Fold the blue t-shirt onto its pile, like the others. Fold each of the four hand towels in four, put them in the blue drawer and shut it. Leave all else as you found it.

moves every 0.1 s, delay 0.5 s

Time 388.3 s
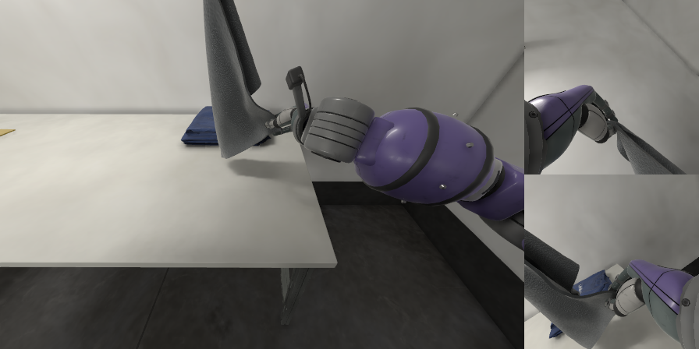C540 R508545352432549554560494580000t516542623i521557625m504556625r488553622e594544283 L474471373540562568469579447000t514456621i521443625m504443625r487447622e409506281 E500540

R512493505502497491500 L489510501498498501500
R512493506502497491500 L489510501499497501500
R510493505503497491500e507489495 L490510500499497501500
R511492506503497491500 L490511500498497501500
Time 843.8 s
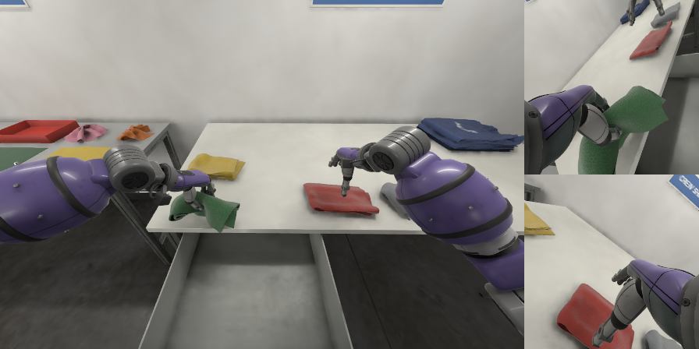C541 R559589352500599514499486599096t515488623i521604625m504606625r487607622e600575265 L458600333501600502437502423016t521465623i520434625m504436625r488438622e387551263 E500540

L506501479499515500500
L505504479499515500500
L505507478500515500500
L504509478500514500500e497498495
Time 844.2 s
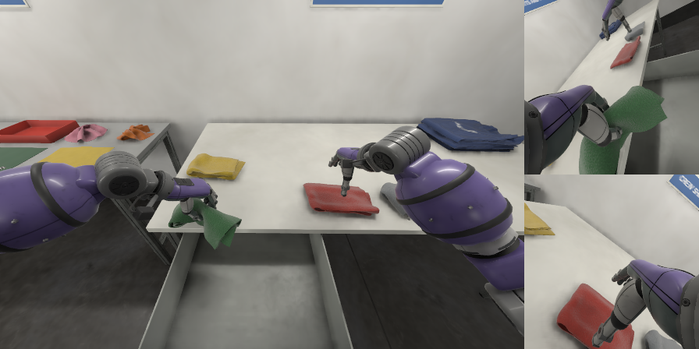C541 R559589352500599514499486599096t515488623i521604625m504606625r487607622e600575265 L461600324501600502421502439015t522465623i520434625m504436625r488439622e385550260 E500540

L504509478500514500500
L504509478500514500500
L504510478499514500500
L504510477499515500500
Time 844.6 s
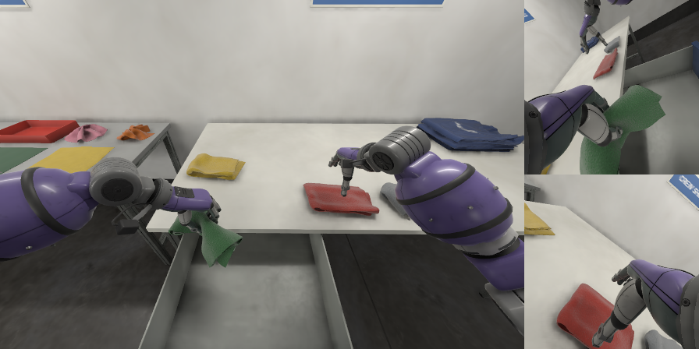C541 R559589352500599514499486599096t515488623i521604625m504606625r487607622e600575265 L463602314501600501409502458015t522465623i520434625m504436625r488439622e384550257 E500540

L504509478500514500500
L504509478500514500500
L504510479500513500500
L503517486500509500500t495481493
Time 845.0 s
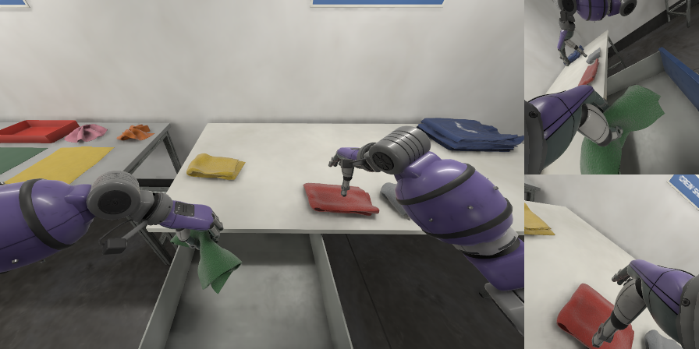C541 R559589352500599514499486599096t515488623i521604625m504606625r487607622e600575265 L465606305501600501403502477015t523465622i520434625m504436624r488439622e383550255 E500540

L502525494
L501528498
L501528498t495481493m501506498
L500528498
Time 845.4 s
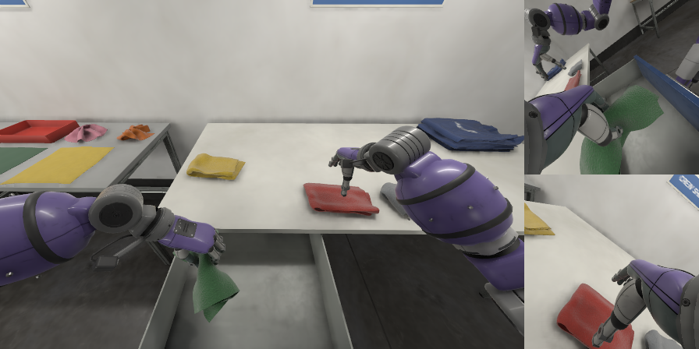C541 R559589352500599514499486599096t515488623i521604625m504606625r487607622e600575265 L467610296501600501400501497014t523465622i520434625m504436624r488439622e383552254 E500540

L500528498i500516495e504509502
L501528498500500499500r500502500e504509502
L501527499i501517495e505510502
L500526499i501517495
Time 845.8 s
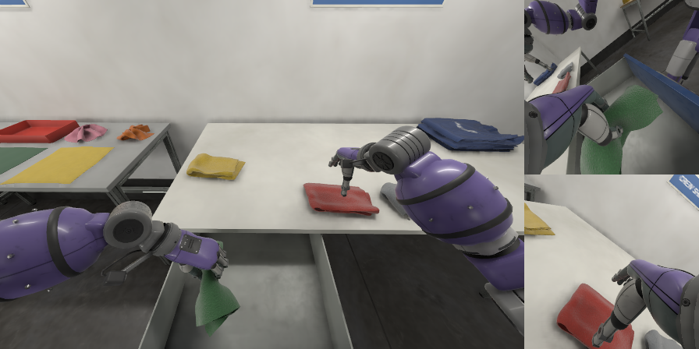C541 R559589352500599514499486599096t515488623i521604625m504606625r487607622e600575265 L467621294501600500400501500014t523464623i520434625m504436624r488439622e384556254 E500540

L500524499
L500524499m500507498
L500523500
L500523501t495480493
